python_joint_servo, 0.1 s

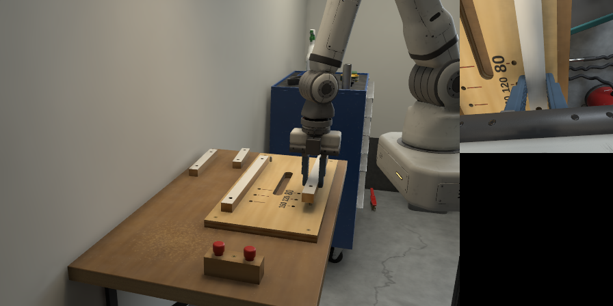R joints -21 24 141 1 15 124, 371 118 61, 0 1 -100, -97 26 0, 25. Torso joints 591. Base. Camera 520 1109 439, 5 -95 -30, -100 -5 0
arm.servo_j([-0.358, 0.420, 2.455, 0.021, 0.265, 2.170])
arm.gripper.move(0.025)
torso.move(0.591)
base.move(0.000, 0.000, 0.000)

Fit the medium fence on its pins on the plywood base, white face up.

arm.servo_j([-0.360, 0.445, 2.452, 0.018, 0.242, 2.174])
arm.gripper.move(0.016)
